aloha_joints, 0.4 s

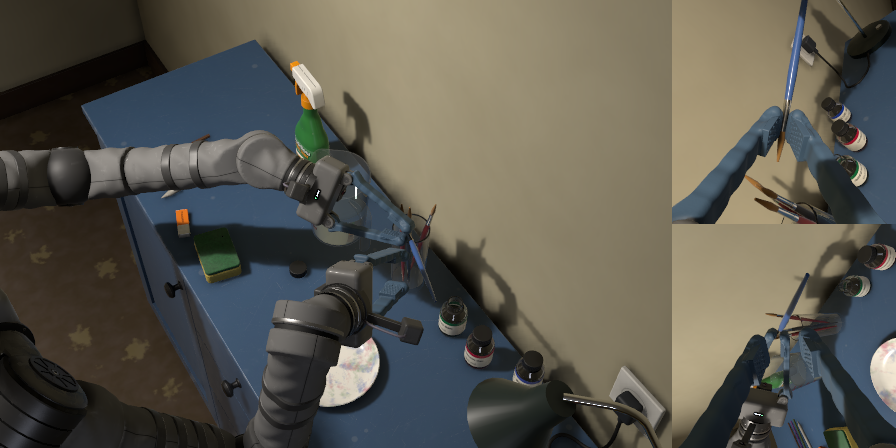R joints 30 17 27 135 158 150 2, 524 -369 1121, 84 18 -52, -42 -40 -81, 30. L joints 57 -3 -56 68 -107 36 76, 629 -295 1053, 27 -95 -17, -56 -1 -83, 5. Camera -57 -838 2131, 45 45 -77, 69 -72 -2
[0.991, -0.056, -0.973, 1.195, -1.860, 0.635, 1.329, 0.04, 0.526, 0.294, 0.479, 2.356, 2.753, 2.620, 0.031, 0.25]

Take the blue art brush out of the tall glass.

[0.887, -0.078, -0.911, 1.199, -1.796, 0.581, 1.363, 0.00, 0.526, 0.294, 0.478, 2.356, 2.752, 2.620, 0.032, 0.25]
